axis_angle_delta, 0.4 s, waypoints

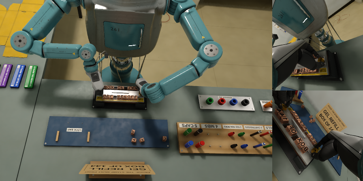R 392 -111 87, 0 0 -100, 95 31 0, 9, tips 15 29 124, 16 62 125, 7 45 64. L 389 104 88, 0 0 -100, 90 44 0, 8, tips 16 -30 125, 16 -61 126, 7 -44 63. Base. Camera 860 -15 1017, -46 9 -89, 0 100 10

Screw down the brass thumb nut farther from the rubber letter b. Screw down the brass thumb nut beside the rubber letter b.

right position: 0.0 0.0 0.0; rotation: 0.00 0.00 -1.00 27.6; gripper: 0.0; thumb: 0.1 0.4 -0.1; index: 0.1 -0.4 -0.1; middle: 0.0 0.0 -0.1
left position: 0.0 0.1 -0.1; rotation: 0.02 0.00 -1.00 27.6; gripper: 0.0; thumb: 0.0 -0.5 -0.1; index: 0.0 0.5 -0.1; middle: 0.0 0.0 0.0
base: 0.0 0.0 0.0
